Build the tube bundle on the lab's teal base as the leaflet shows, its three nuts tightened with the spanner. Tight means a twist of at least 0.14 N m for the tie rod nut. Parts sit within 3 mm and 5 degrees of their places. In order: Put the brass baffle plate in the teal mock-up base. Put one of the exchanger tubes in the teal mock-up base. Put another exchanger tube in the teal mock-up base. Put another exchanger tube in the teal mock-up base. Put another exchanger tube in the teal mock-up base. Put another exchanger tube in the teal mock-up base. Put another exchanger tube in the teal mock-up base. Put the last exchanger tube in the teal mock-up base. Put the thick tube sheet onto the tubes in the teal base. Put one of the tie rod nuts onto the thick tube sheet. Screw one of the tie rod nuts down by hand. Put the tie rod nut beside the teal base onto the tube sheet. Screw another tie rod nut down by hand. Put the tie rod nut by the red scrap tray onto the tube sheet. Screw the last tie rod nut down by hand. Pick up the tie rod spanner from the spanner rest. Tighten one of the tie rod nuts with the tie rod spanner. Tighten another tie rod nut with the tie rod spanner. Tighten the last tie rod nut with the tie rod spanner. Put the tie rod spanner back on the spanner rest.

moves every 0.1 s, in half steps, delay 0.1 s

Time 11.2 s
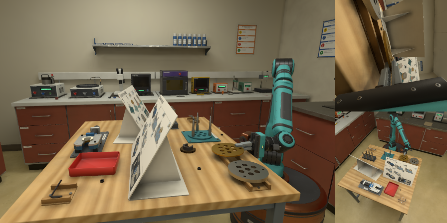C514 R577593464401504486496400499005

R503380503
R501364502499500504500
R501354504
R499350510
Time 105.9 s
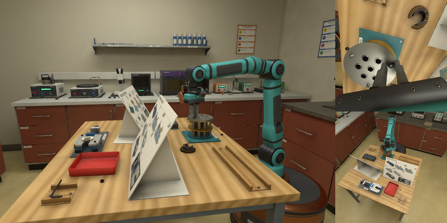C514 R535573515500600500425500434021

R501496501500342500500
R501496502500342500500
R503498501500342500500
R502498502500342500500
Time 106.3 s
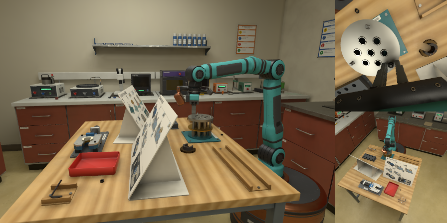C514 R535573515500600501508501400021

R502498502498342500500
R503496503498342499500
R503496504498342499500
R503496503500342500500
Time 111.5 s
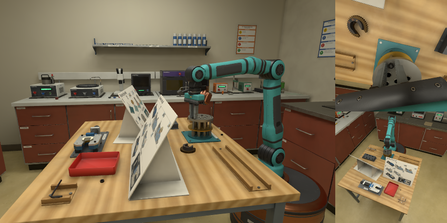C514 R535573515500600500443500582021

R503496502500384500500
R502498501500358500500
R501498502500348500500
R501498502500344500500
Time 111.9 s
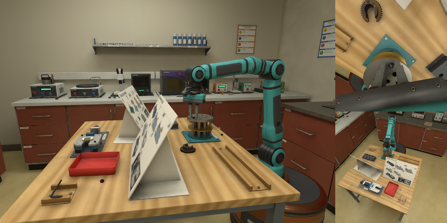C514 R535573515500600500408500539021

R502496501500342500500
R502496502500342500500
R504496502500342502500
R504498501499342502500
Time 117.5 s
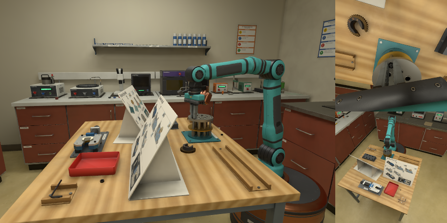C514 R535573515500600500443500582012

hold
R502498501500500500510
R502498501502500501509
hold
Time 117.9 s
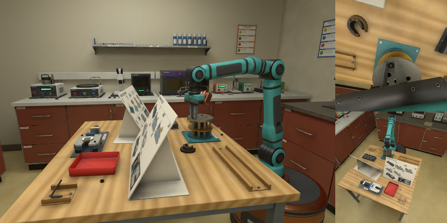C514 R535573515500600500444500583021

R503496502
R503496502500486500500
R503496502500444500500
R502496501500400500500
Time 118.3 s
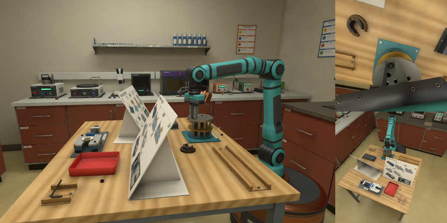C514 R535573515500600501438500578021

R502496501500366500500
R501496501500350500500
R501498502500344500500
R503498501500342500500
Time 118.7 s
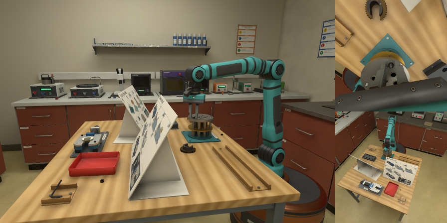C514 R535573515500600500402500517021

R502498502500342500500
R504498502500342500500
R503496503500342500500
R504496502500342500500
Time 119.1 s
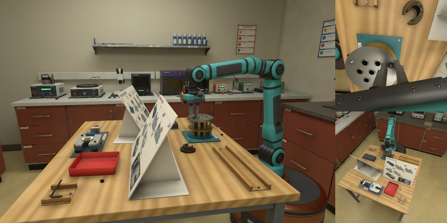C514 R535573515500600500415500448021

R502496501500342500500
R501498502500342500500
R501498502500342500500
R502498501498342501500
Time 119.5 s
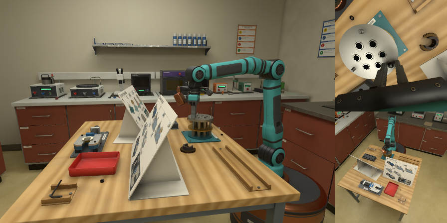C514 R535573515500600501481501402021

R502496502498342500500
R504496502498342500500
R501496503500342500500
R502498501500342500500
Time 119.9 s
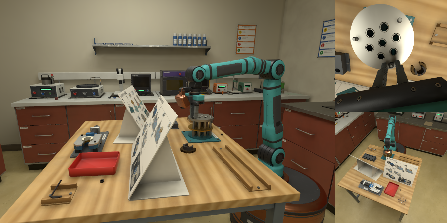C514 R535573515500600500568500426021

R501498501500342500500
R503498500500342500500
R503498501500342500500
R502496502500342500500
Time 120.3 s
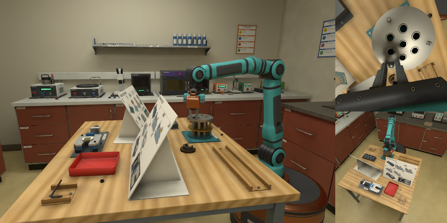C514 R535573515500600500600500500021

R502496502500342500500
R502496502500342498500
R504498502501348498500
R502498501501388498500
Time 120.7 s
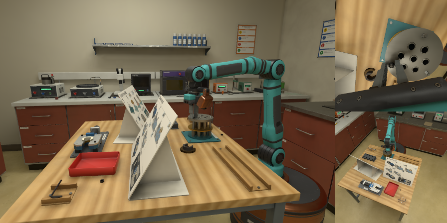C514 R535573515500600500568500574021

R501498501500432500479
hold
hold
hold
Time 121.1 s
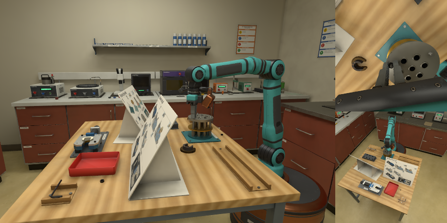C514 R535573515500600500543500590012

R503498501500508500500
R503498501500548500500
R503498501500592500500
R503498501500628500500
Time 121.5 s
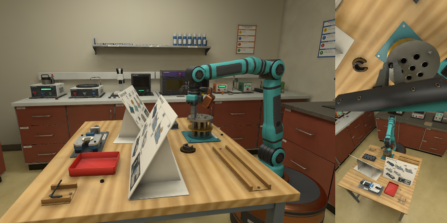C514 R535573515500600500552500585012

R503498500501648502500
R501498501500654500500
R502498501499658502500
R502498501499658502500
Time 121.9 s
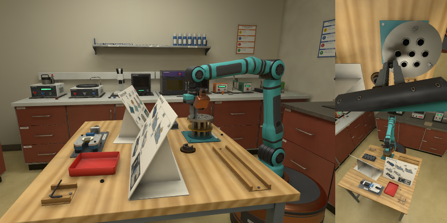C514 R535573515501600500599499517012

R502498500500658502500
R500498500500658502500
R500498500500658502500
R500498500501658502500
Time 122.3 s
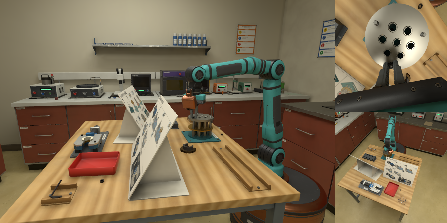C514 R535573515501600500585499447012

R500498500501658502500
R500498500500658503500
R500498500501658503500
R500498500501658502500
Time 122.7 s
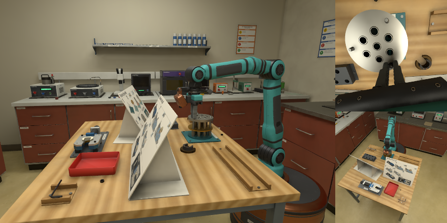C514 R535573515501600500518500402012

R500498502500658502500
R500498502500658502500
R501498502501658502500
R501498502501658502500
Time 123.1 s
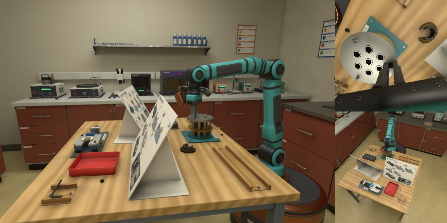C514 R535573515500600500440500420012

R501498501501658501500
R500498503500658500500
R501498503500658500500
R502498502500658500500
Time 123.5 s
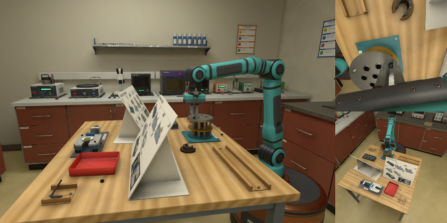C514 R535573515500600500400500491012

R502498502500660500500
R500498502500656500500
R501498502500622500500
R501498502500576500500
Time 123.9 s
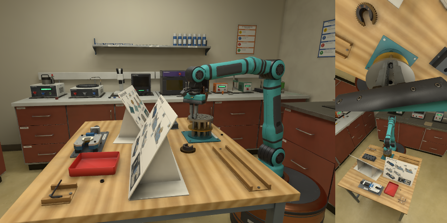C514 R535573515500600500426500567012

hold
hold
hold
hold
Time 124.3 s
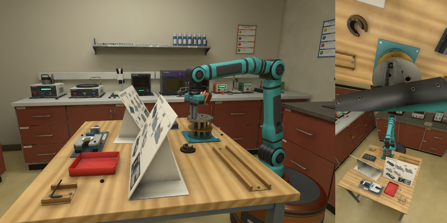C514 R535573515500600500443500582012

R502496501500500500510
R502496501500500500509
hold
hold
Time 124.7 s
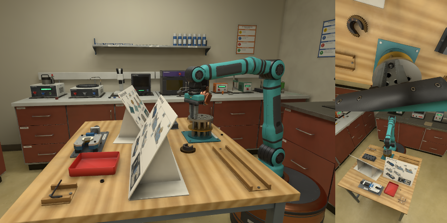C514 R535573515500600500443500583021

R503498502500496500500
R503498502500462500500
R503498502500418500500
R502498501500378500500
R501496501499356501500
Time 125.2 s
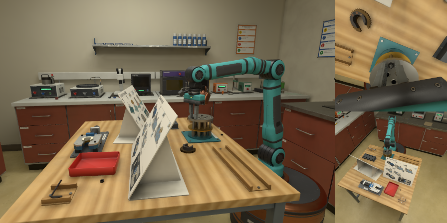C514 R535573515501600500421500561021

R501496502498346501500
R503496501500342500500
R502498501500342500500
R502498502500342500500
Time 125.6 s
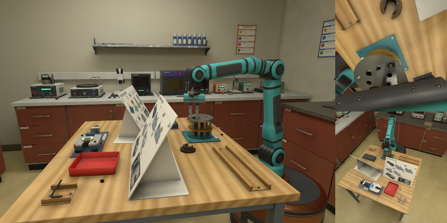C514 R535573515500600500401500484021

R502498502500342500500
R503496503499342502500
R503496502499342502500
R504496501499342501500
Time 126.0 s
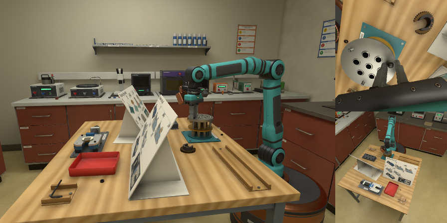C514 R535573515500600500445500417021

R503498501500342500500
R503498501500342500500
R502498502500342500500
R502496502500342500500
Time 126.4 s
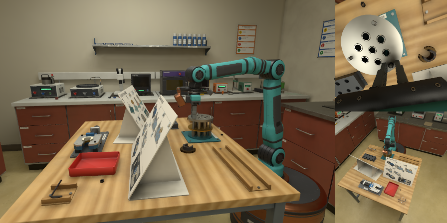C514 R535573515500600500524500403021

R501496502500342500500
R501496503500342500500
R502498501498342499500
R501498502499342498500
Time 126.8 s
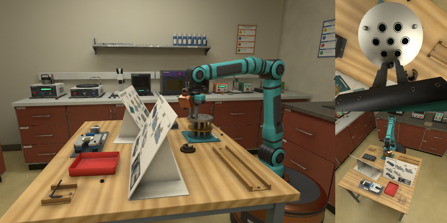C514 R535573515500600500583500444021

R503498501499340498500
R502498501500340500500
R502496502500342500500
R502496502500342500500
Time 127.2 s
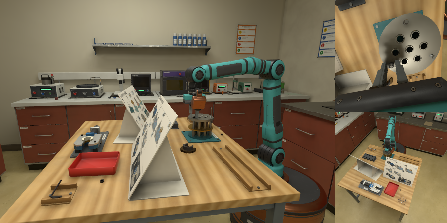C514 R535573515500600500594500533021

R501496503500342500500
R502498501500370500500
R501498501500416500479
R503498500500458500500
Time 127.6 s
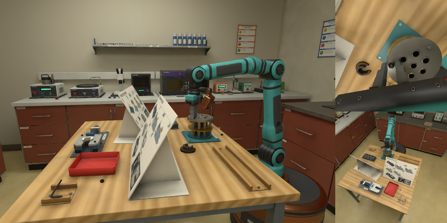C514 R535573515500600500549500587013

hold
hold
hold
R503498501500528500500
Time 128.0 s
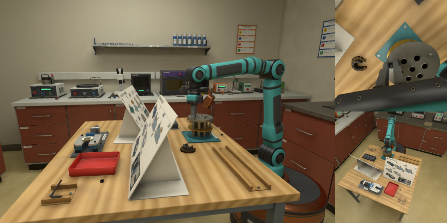C514 R535573515500600500543500590012

R503498501500572500500
R503498501500614500500
R503498501500640500500
R503498500500650500500
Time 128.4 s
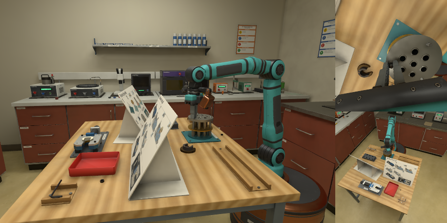C514 R535573515500600500572500570012

R502498501499654502500
R502498501499656502500
R502498501499656502500
R502498500500656502500
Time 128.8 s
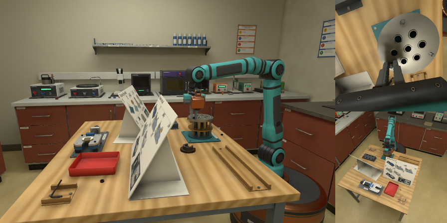C514 R535573515500600500600500497012

R500498500500656502500
R500498500499656503500
R500498500499656503500
R500498500500656503500
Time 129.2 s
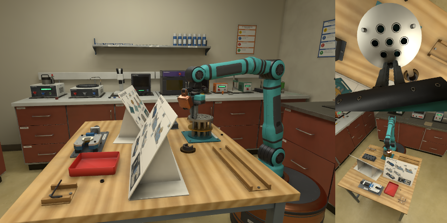C514 R535573515501600500558500419012

R500498500500656503500
R500498500501654503500
R500498500500654502500
R500498502500654502500
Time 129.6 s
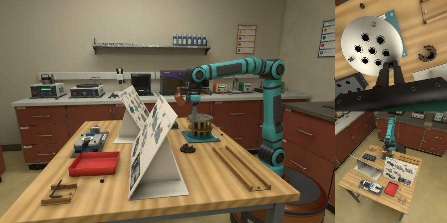C514 R535574515500600500481500402012

R500498502500656502500
R501498502501656502500
R499498503501656502500
R500498503500654500500
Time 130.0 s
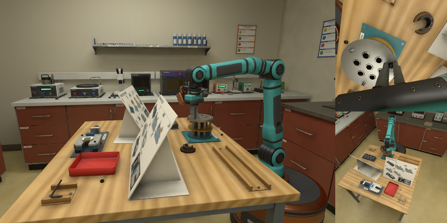C514 R535574515500600500416500446012

R501498503500628500500
R501498503500584500500
hold
hold
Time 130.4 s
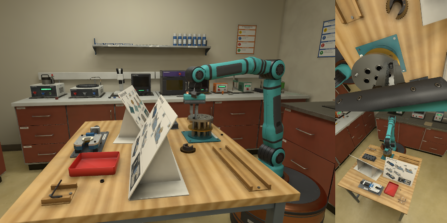C514 R535574515500600500400500496012

hold
hold
R500498502500500500510
R500498502500500500509
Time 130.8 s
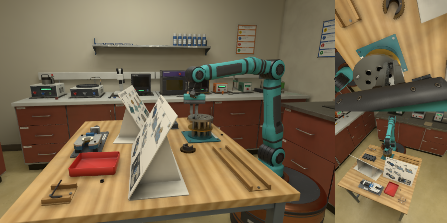C514 R535574515500600500400500500012

hold
R502496502
hold
R508484504
R514464506500498500500
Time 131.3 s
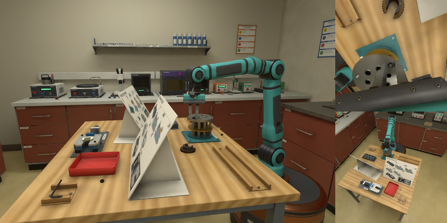C514 R535574515500600500400500500021

R528456510500482508500
R542464516498456518500
R558478523500432528500
R570488527500418534503
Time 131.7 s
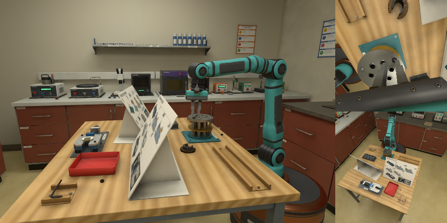C514 R540568516494600499401494484021

R576494529504412537500
R581494531507412540500
R580494531511412541500
R582494531513414542500
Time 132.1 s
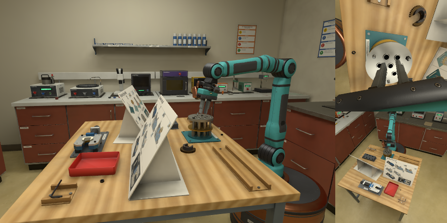C514 R550568520478597495418479446024

R583494530516416542500
R581494529519418544503
R582494529522418547500
R580492528525420548500
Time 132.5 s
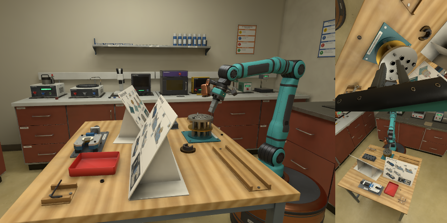C514 R562567524460591489455471415027

R580492528529422551500
R579492527532424551500
R571496525536426555500
R561500521537426556500
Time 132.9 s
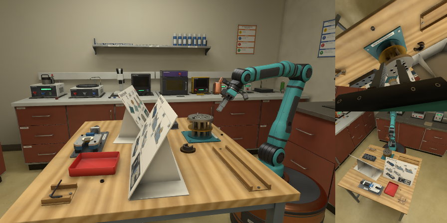C514 R573567529444581482501479402027

R553524518533440548500
R550558517523460532500
R537594510
R518618504
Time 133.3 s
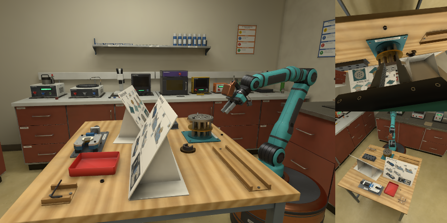C514 R582571531432569475533499406027

R497622497
R479610492
R478580492
hold
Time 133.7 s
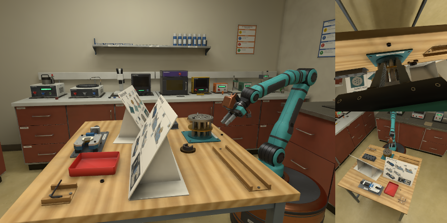C514 R581590531432568475535500406027

R493520495
R499506497
hold
hold
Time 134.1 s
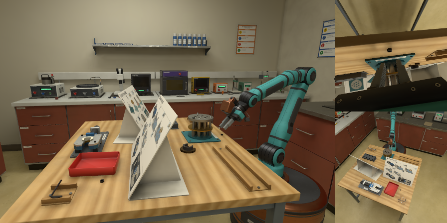C514 R580593531432568475535500406027

hold
hold
hold
R501500498
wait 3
R501500498
R499514497
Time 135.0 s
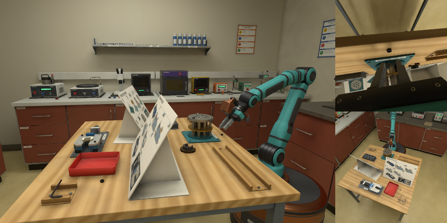C514 R579593530432568475535500406027

R497528497
R497538497500502500500
R497538497
R499534497
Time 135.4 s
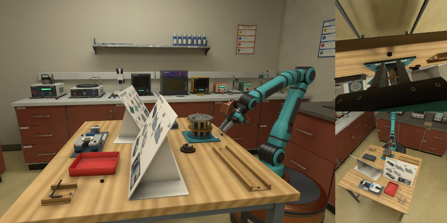C514 R579598530431568475534500406027

R501528498
R501518498
hold
hold
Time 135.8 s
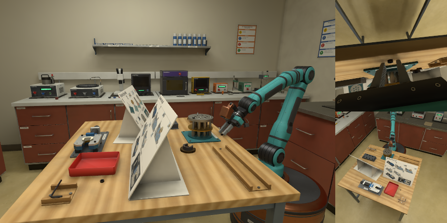C514 R579601530431568475534500406027

hold
hold
R502500501499500502473
hold
hold
